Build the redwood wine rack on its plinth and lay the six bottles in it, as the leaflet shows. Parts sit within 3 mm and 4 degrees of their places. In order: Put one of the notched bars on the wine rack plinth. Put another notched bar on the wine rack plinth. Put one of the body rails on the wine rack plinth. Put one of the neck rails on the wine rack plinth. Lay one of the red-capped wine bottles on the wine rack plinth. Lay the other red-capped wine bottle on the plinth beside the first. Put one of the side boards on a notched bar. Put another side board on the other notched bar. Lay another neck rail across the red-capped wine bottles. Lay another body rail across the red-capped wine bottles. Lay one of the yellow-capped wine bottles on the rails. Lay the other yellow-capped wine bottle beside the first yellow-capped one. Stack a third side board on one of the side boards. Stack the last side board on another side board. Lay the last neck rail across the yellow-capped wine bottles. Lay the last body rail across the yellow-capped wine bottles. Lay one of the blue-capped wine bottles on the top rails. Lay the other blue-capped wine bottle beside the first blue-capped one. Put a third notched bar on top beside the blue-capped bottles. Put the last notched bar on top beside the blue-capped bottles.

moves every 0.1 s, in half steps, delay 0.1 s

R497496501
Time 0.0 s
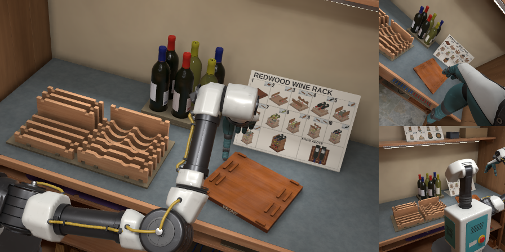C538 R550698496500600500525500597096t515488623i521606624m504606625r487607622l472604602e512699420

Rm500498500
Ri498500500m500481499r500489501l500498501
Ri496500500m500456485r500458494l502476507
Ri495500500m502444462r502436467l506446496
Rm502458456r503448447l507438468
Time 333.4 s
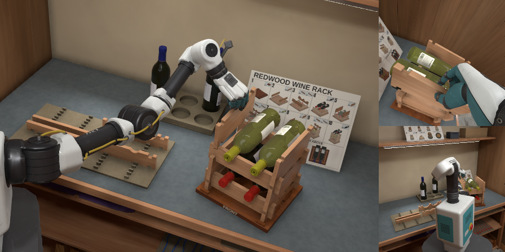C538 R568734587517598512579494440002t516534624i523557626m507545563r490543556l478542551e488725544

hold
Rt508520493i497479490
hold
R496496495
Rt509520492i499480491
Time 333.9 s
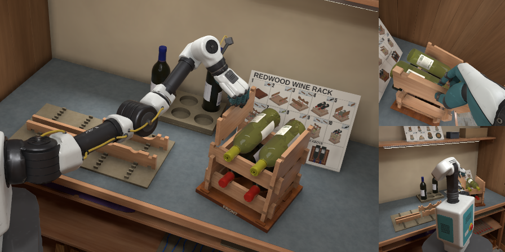C538 R568732587517598512580493440002t516534624i521557626m507545563r490543556l478542551e487722545

hold
R494496494
hold
Ri497479490
hold
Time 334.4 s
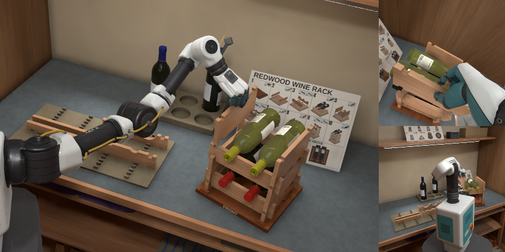C538 R568732587517598512580494440002t518534624i523557626m507545563r490543556l478542551e488723545

hold
R481488504500498500500i502481492
R464480514500494500500t500520493i502483493
R439470529499488502500
R426464539496486502500t496519493i501482492
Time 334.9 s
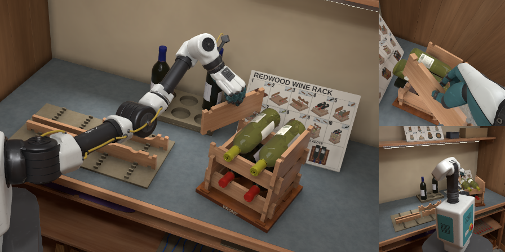C538 R564730589517598513581494442001t524535624i516557625m507545563r490543556l478542551e487723545

R423464540496484502500
R432468534498484503500
R459478518t496518493
R482488505
Rt495518493
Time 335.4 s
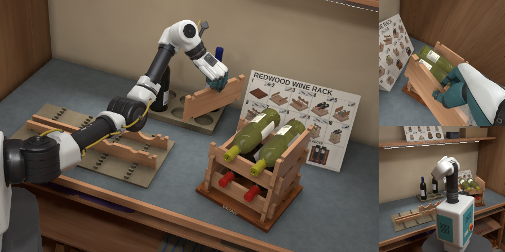C538 R550724597514598512587494451001t522535624i516557625m507545563r490543556l478542551e480723551

hold
hold
hold
hold
hold
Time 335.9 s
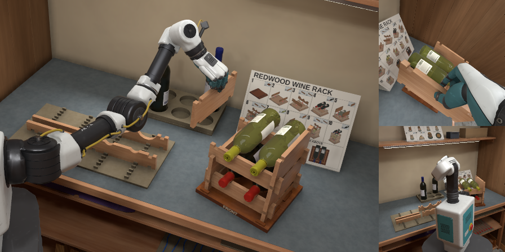C538 R550724597514598512587494451002t518535624i516558625m507545563r490543556l478542551e480723551

hold
Rt499518493i504480492 B503500496
B511500486
R498496499 B523500473
B532500462
B536500457
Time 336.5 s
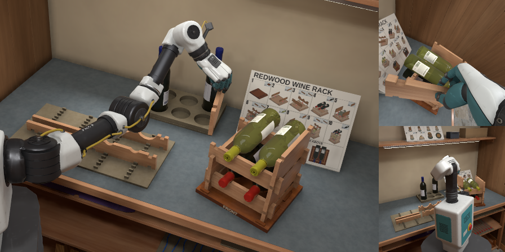C538 R554724594514598512585494447001t513535624i521557626m507545563r490543556l478542551e482723552

Rt508518494 B533500460
B526500469
R498492489500500500500 B514500483
Rt508519494i498480491
hold
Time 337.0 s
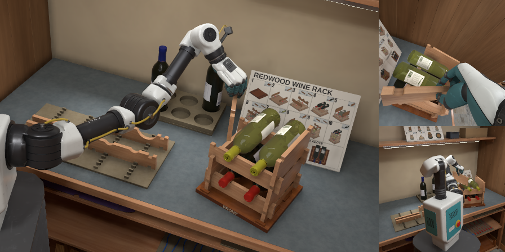C538 R565725590515598510578494438001t513535624i522557626m507545563r490543556l478542551e489723554

Rt509519493
R494498501
hold
Rt504520492i500481491
hold
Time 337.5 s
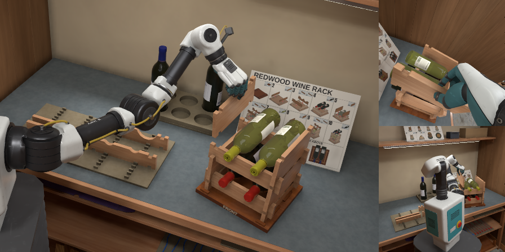C538 R565724589515598510578494438002t519534624i519557626m507545563r490543556l478542551e488723554

hold
Rt499520493i503482493
hold
hold
R497498498499494502500
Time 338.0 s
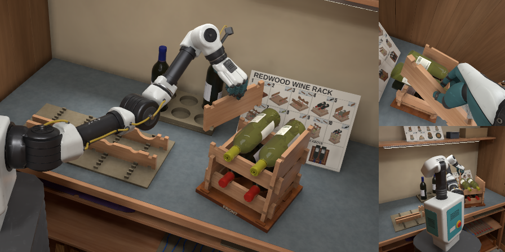C538 R565724589515598510578494438002t520535624i516558625m507545563r490543556l478542551e488723554

R499500497496488502500t499518493i504480492
R502504494492480504500
R506510492491472506500
R508516491490468508500
R508522491490466508500i499479490
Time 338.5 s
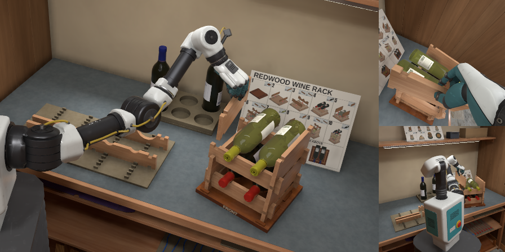C538 R566726588512599507585494447002t516535624i521558626m507545563r490543556l478542551e490725553

R508522491490470508500
R507520493492476504500
R504510493495486504500t505519493i499481491
hold
R498496496500498500500
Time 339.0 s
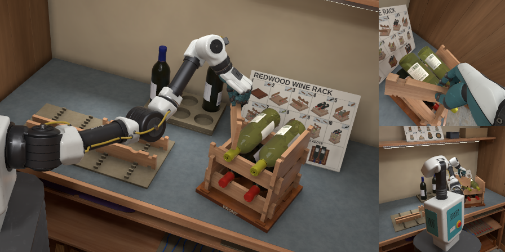C538 R568732587505600501595495468002t514534624i519557625m507545563r490543556l478542551e494729548

R497496498t505520493i503482493
hold
hold
R497494498502506501500t501519493
R497494498501512503500
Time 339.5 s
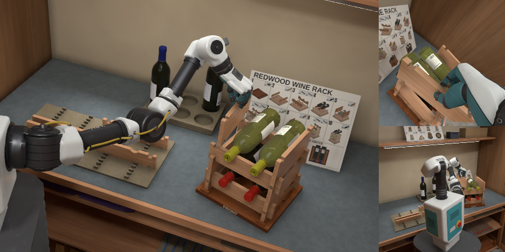C538 R568732587505600501595495469002t519535624i516558625m507545563r490543556l478542551e494729547

R496494499499520504500t499519493i503480492
R496494499498524503500
R498496499498524503500
R498498496499522502500
R499498494499514502500
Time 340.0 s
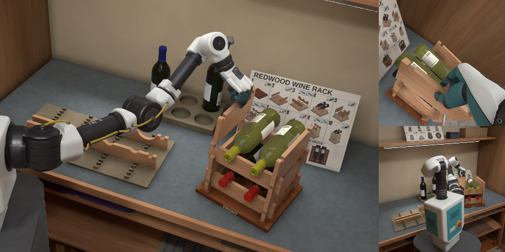C538 R569732588503600500589498455002t517535624i516558626m507545563r490543556l478542551e490721553

R496496495
hold
Rt499518493i504480491
hold
R495498497499498497500
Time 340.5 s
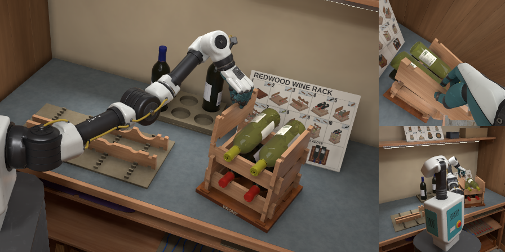C538 R569732588502600500586498449002t517535624i516558626m507545563r490543556l478542551e489718554

R495502497497496493500
R493506496497496493500
R493512496t505520493i501481492
R495516497
R495520497
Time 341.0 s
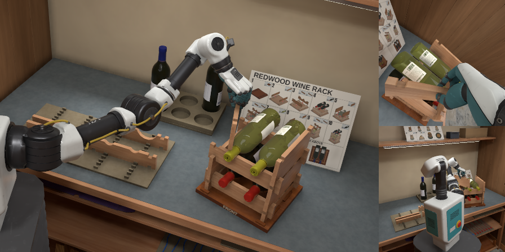C538 R568734588505600498587495451002t513534624i520556625m507545563r490543556l478542551e489723553

R496520495
R496518495t505519493
R498516496
R498516496t506519493i496480491
R498516496501498498500
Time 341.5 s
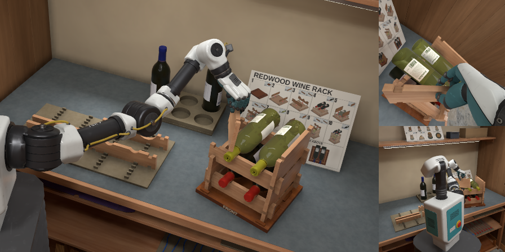C538 R568739588505600498587495451001t514535624i523556626m507545563r490543556l478542551e490727552

R496518495t507519493
R496514495i495479490
R498508496500500500500
hold
Rt509520493i501481492
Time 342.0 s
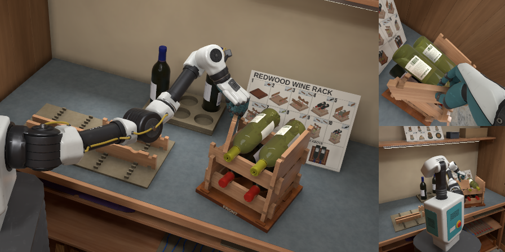C538 R568744588505600498587494452002t514534624i518557626m507545563r490543556l478542551e491731549

Ri503483493
R496494495
R496480495
R496466495
R495456497i501481492
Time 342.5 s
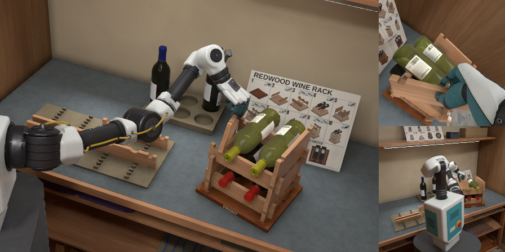C538 R568743588505600498587495452002t515534624i518557626m507545563r490543556l478542551e491731550

R495456497
R498454496
R498456496
R498470496
hold
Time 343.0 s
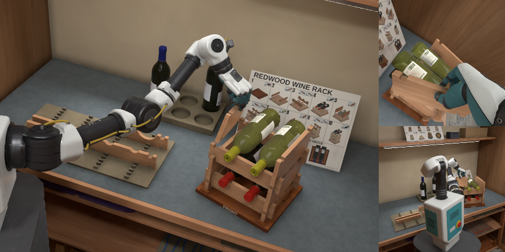C538 R568734588505600498587495452002t516534624i516557626m507545563r490543556l478542551e490723553

R496494495
hold
hold
hold
Rt505520492i503482492
R495494497
